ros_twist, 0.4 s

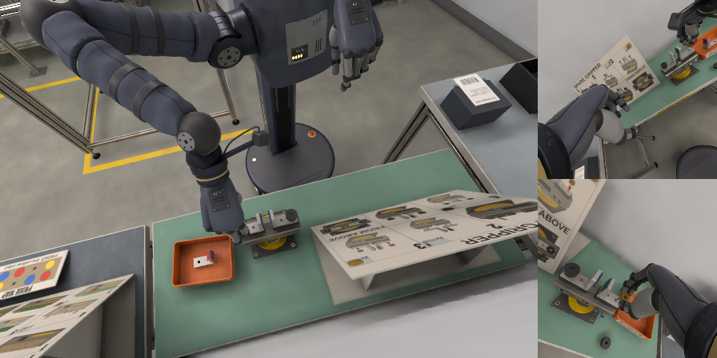R 499 -368 149, 0 0 -100, 98 -20 0, 12, tips 15 33 124, 23 59 125, 6 61 125, -10 43 56, -22 42 51. L 353 -55 293, 0 0 -100, -98 20 0, 19, tips 15 -23 124, 15 -71 125, 7 -43 74, -10 -41 66, -22 -39 59. Camera 677 -334 668, -43 12 -90, 42 90 -8

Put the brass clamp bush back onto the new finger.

right_twist: {linear: {x: 0.000, y: 0.001, z: -0.031}, angular: {x: 0.02, y: 0.01, z: 0.02}}
right_gripper: {position: 0.000}
right_thumb: {thumb_x: 0.000, thumb_y: 0.000, thumb_z: 0.000}
right_index: {index_x: 0.000, index_y: 0.000, index_z: 0.000}
right_middle: {middle_x: 0.000, middle_y: 0.000, middle_z: 0.000}
right_ring: {ring_x: 0.000, ring_y: 0.000, ring_z: 0.000}
right_little: {little_x: 0.000, little_y: 0.000, little_z: 0.000}
left_twist: {linear: {x: 0.000, y: 0.000, z: 0.000}, angular: {x: 0.00, y: 0.00, z: 0.00}}
left_gripper: {position: 0.019}
left_thumb: {thumb_x: 0.000, thumb_y: 0.000, thumb_z: 0.000}
left_index: {index_x: 0.000, index_y: 0.000, index_z: 0.000}
left_middle: {middle_x: 0.000, middle_y: 0.000, middle_z: 0.000}
left_ring: {ring_x: 0.000, ring_y: 0.000, ring_z: 0.000}
left_little: {little_x: 0.000, little_y: 0.000, little_z: 0.000}
